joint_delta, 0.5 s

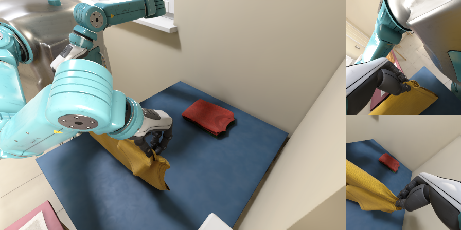R joints 76 38 -24 71 76 -100 -39, 593 -308 275, 0 0 -100, 52 86 0, 1, tips 15 35 125, 21 49 125, 7 52 126. L joints 114 -4 -86 106 106 -51 -3, 244 -171 274, 0 0 -100, 39 92 0, 0, tips 14 -37 125, 21 -50 126, 5 -49 125. Torso joints 256. Base. Camera 711 -536 598, -24 72 -65, 94 34 3

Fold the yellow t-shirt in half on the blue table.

R586494477458514460514499t504539481i497476487m498488493 L609507506461644510440500t505462480i497525487m500512493
